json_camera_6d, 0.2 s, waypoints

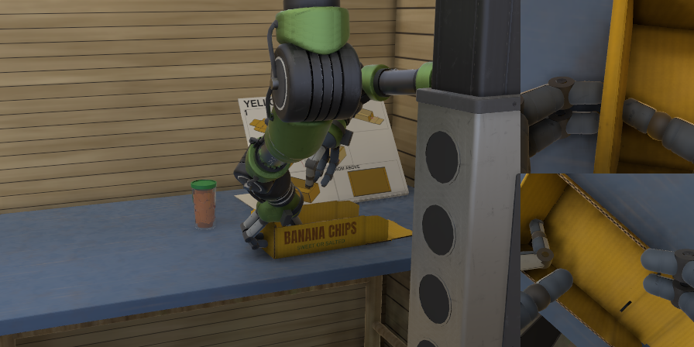R 115 22 1409, -28 93 23, 39 -11 91, 52, tips 0 -35 134, 12 33 134, -12 35 137. L 10 143 1352, -24 71 66, 92 -6 40, 9, tips 0 17 127, 12 -9 129, -12 -10 125. Base. Camera 1263, -1 -97 -24
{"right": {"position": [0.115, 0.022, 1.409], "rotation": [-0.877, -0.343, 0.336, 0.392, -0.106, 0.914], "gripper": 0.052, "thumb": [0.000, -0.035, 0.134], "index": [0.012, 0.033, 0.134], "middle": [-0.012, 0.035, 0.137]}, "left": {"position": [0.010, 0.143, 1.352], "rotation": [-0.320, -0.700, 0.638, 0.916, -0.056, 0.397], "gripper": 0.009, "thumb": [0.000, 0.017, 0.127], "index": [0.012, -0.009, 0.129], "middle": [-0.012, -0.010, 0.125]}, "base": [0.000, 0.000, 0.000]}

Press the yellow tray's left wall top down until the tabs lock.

{"right": {"position": [0.086, 0.022, 1.409], "rotation": [-0.772, -0.343, 0.536, 0.553, 0.056, 0.831], "gripper": 0.044, "thumb": [0.000, -0.032, 0.129], "index": [0.012, 0.031, 0.130], "middle": [-0.012, 0.031, 0.131]}, "left": {"position": [0.011, 0.147, 1.352], "rotation": [-0.319, -0.696, 0.644, 0.917, -0.056, 0.395], "gripper": 0.000, "thumb": [0.000, 0.005, 0.122], "index": [0.012, 0.009, 0.119], "middle": [-0.012, -0.003, 0.120]}, "base": [0.000, 0.000, 0.000]}
